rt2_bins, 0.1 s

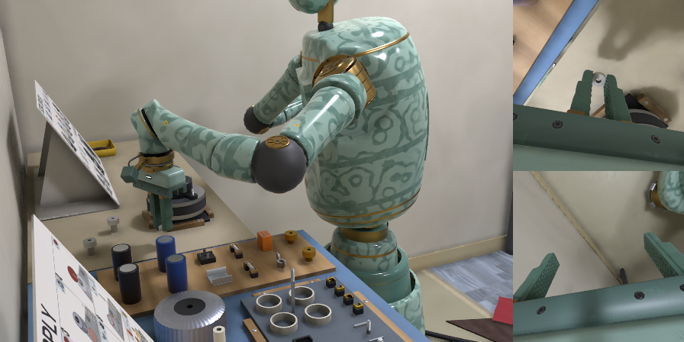R 34 -523 752, -2 -1 -100, 0 100 -1, 110. L 478 341 869, 0 0 -100, 77 -64 0, 16. Base. Camera 267 1376 1328, 1 -95 -32, -100 0 -3

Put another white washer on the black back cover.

0 128 128 128 128 128 128 0 131 119 143 128 128 117 255 128 128 128
